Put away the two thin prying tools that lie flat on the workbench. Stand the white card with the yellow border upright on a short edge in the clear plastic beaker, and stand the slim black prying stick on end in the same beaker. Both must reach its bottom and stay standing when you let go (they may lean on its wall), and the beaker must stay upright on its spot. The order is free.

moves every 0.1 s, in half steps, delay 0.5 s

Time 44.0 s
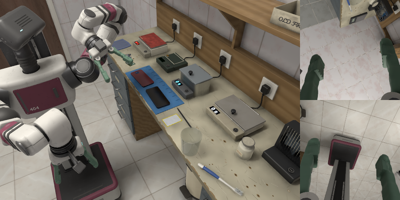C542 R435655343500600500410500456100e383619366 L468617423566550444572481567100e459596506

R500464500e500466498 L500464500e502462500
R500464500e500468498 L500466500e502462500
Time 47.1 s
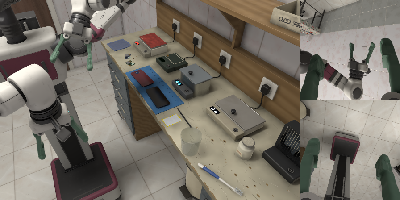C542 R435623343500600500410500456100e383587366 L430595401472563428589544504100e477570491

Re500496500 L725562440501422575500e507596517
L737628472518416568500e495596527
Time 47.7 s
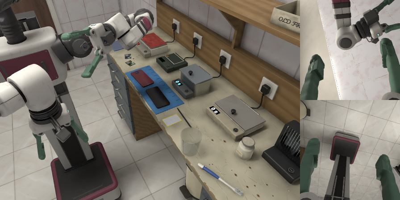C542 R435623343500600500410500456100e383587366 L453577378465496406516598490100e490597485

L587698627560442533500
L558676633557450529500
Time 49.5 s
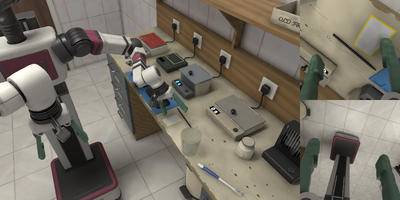C542 R435623343500600500410500456100e383587366 L521687435546587481420550533100e474636504

L502514502
L500514502
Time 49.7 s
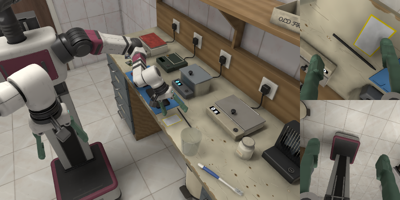C542 R435623343500600500410500456100e383587366 L521687435546587481420550533100e473637503

L500514500500500500460
L500514500500500500460
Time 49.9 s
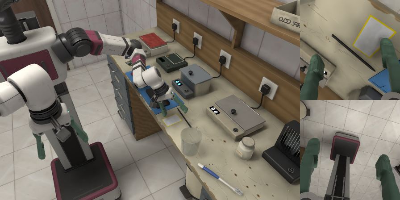C542 R435623343500600500410500456100e383587366 L521689435546587481420550533100e472640503

L502512500500500498460
L502512500500500498460
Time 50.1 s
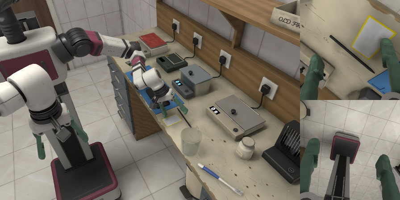C542 R435623343500600500410500456100e383587366 L522691435546587481420550533099e471642502

L500512502500500500500
L500510502
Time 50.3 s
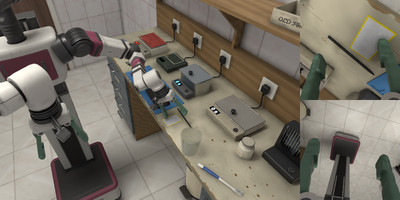C542 R435623343500600500410500456100e383587366 L522693436546587481420550533084e470644502

L500510502
L500510500
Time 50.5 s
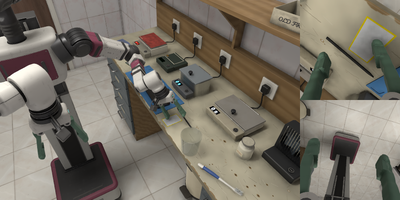C542 R435623343500600500410500456100e383587366 L522694436546587481420550533066e469646501

L500510500
L498508498
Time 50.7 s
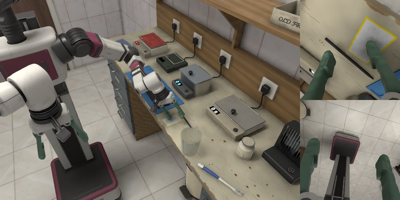C542 R435623343500600500410500456100e383587366 L522695436546586481420550533053e468647501

L489506496
L482506491
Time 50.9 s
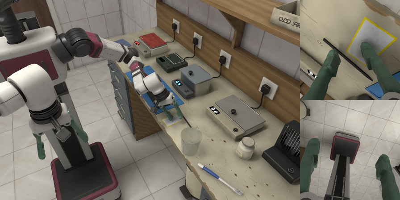C542 R435623343500600500410500456100e383587366 L522697436546587481420550533031e467648501

L475506487
L471506486
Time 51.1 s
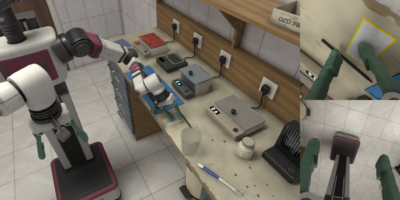C542 R435623343500600500410500456100e383587366 L522698436546587481420550533030e467649500

L468508484
L471508486
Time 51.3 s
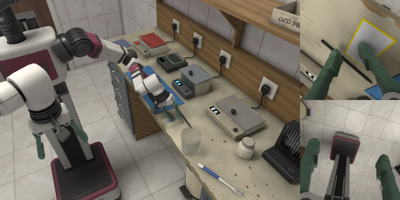C542 R435623343500600500410500456100e383587366 L522698436546586481420550534030e466650500

L475508489
L484508491
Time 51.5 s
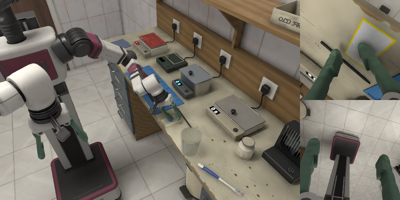C542 R435623343500600500410500456100e383587366 L520698435546586481420550534030e464653499

hold
L498506498
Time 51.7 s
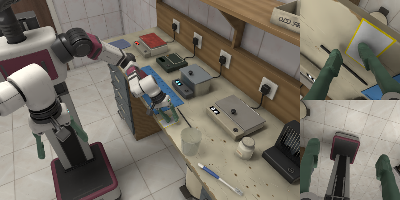C542 R435623343500600500410500456100e383587366 L516698433547586481421550534030e462656498

hold
hold
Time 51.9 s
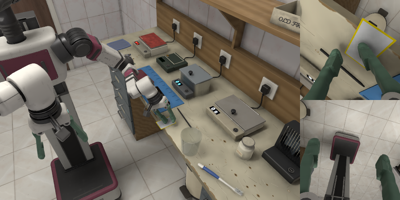C542 R435623343500600500410500456100e383587366 L514698432547586481420550534030e461658497

L497498496502498498500
L493492495500498492500
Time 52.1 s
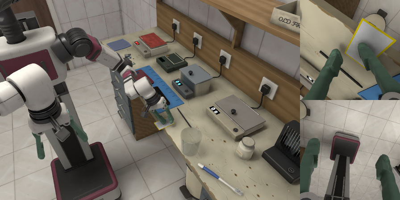C542 R435623343500600500410500456100e383587366 L512698431547586481420550534030e459660495

L490486492500498488500
L484484493497496486500
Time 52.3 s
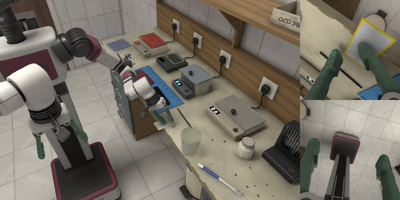C542 R435623343500600500410500456100e383587366 L512698431546586481420550534030e459660495

L482486489494494481500
L480488490493490475500
L479490488490488469500
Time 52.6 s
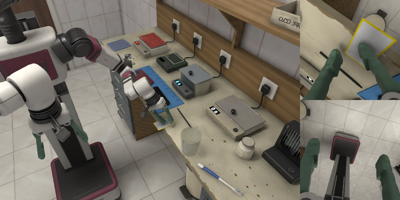C542 R435623343500600500410500456100e383587366 L511697430548586481421551533031e457662494

L477490488491486465500
L478492490492482463500
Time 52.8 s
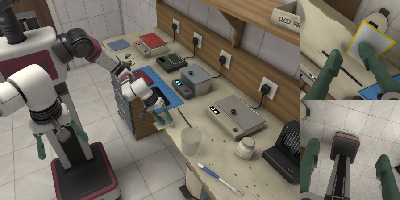C542 R435623343500600500410500456100e383587366 L510696429552583481423555533031e453665492

L478496490492482463500
L478498490494484462500
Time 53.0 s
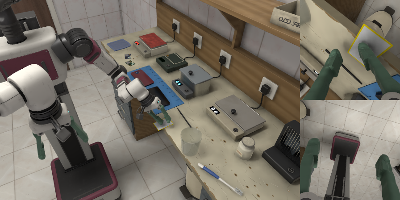C542 R435623343500600500410500456100e383587366 L508695428557580481426560530031e449668491

L478500492497486464500
L478504490497488466500
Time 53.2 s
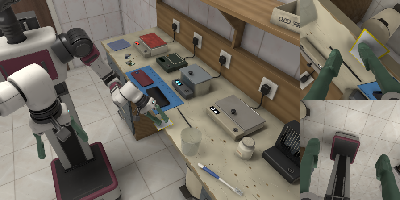C542 R435623343500600500410500456100e383587366 L506694427566572481432569524031e439674486

L480508492495488466500
L482512493495488466500
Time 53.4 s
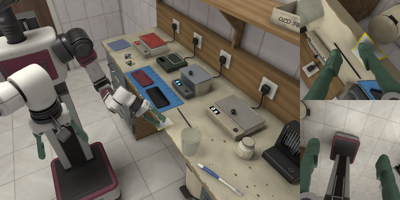C542 R435623343500600500410500456100e383587366 L503693426579559485443581516031e421678478

L487518496496490468500
L494522499494492469500
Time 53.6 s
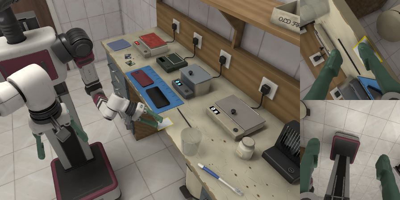C542 R435623343500600500410500456100e383587366 L500692425588547489454588512031e413678475

L496524503494492471500
L498524502495494476500
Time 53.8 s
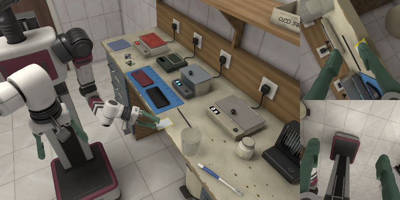C542 R435623343500600500410500456100e383587366 L497693424593535493465593509031e409678474

L502522502494496483500
L502512502496498491500
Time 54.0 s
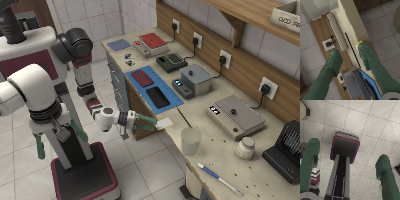C542 R435623343500600500410500456100e383587366 L496694423596526496474596506031e409678474

hold
hold
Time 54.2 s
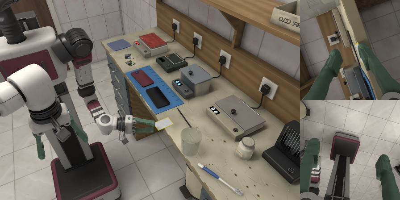C542 R435623343500600500410500456100e383587366 L495698423599511500489599503031e412678473

L514500509
L530500516500498500489
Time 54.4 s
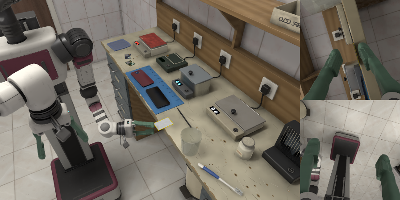C542 R435623343500600500410500456100e383587366 L494700423600503502497600501031e415679471

L534500518
L532500516500500500500
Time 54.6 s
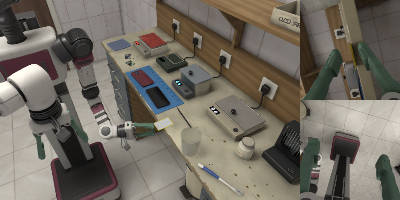C542 R435623343500600500410500456100e383587366 L495701423600500502500600500031e415679471

L518500511
hold
